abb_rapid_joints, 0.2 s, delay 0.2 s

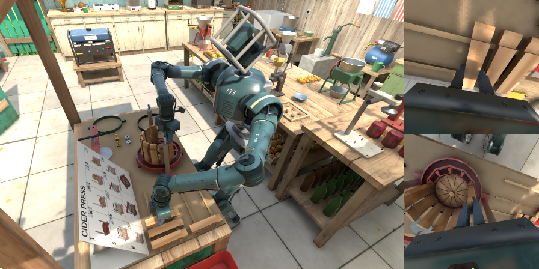R joints 99 11 -93 93 -81 88 -128, 415 29 187, -1 1 -100, -50 87 1, 9. L joints 90 47 -112 79 -91 60 -146, 561 310 34, 17 -1 -99, 1 100 0, 29. Torso joints 380. Base. Camera 621 760 846, -36 -68 -64, -90 43 5
T_ROB_R: MoveAbsJ [98.6,10.6,-92.6,92.7,-81.0,88.4,-128.3], vmax, fine, tool0;
T_ROB_R: g_MoveTo 8.8;
T_ROB_L: MoveAbsJ [90.1,46.5,-111.9,79.1,-91.2,60.1,-146.5], vmax, fine, tool0;
T_ROB_L: g_MoveTo 28.8;
Set_torso [379.6];
Set_base [0.0,0.0,0.0];

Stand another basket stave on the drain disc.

T_ROB_R: MoveAbsJ [97.3,10.6,-93.5,93.1,-82.3,87.2,-128.1], vmax, fine, tool0;
T_ROB_R: g_MoveTo 23.8;
T_ROB_L: MoveAbsJ [97.1,49.7,-109.5,83.3,-84.9,67.5,-143.2], vmax, fine, tool0;
T_ROB_L: g_MoveTo 19.8;
Set_torso [378.6];
